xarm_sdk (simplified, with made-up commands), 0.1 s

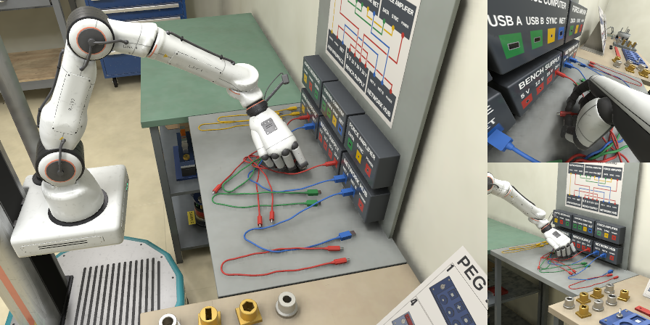R 710 -26 3, 38 5 -92, 13 -99 0, 0, tips 24 53 154, 31 78 155, 9 62 93, -14 58 83, -30 58 75. Base. Camera 428 -953 775, 11 78 -62, 99 -16 -3
arm.set_servo_cartesian([710.0, -25.8, 2.6, -180.0, -22.8, 7.7])
arm.set_gripper_position(0)
arm.move_thumb(23.8, 52.8, 153.7)
arm.move_index(30.8, 78.4, 155.3)
arm.move_middle(9.5, 62.4, 92.6)
arm.move_ring(-14.1, 57.7, 82.6)
arm.move_little(-30.5, 57.9, 74.8)
base.move(0.0, 0.0, 0.0)

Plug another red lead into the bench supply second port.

arm.set_servo_cartesian([707.3, -25.7, 21.6, -180.0, -22.7, 6.2])
arm.move_thumb(26.8, 69.8, 145.7)
arm.move_index(28.8, 63.5, 147.3)
arm.move_middle(9.5, 63.4, 88.6)
arm.move_ring(-14.1, 58.7, 79.6)
arm.move_little(-30.3, 58.6, 72.7)
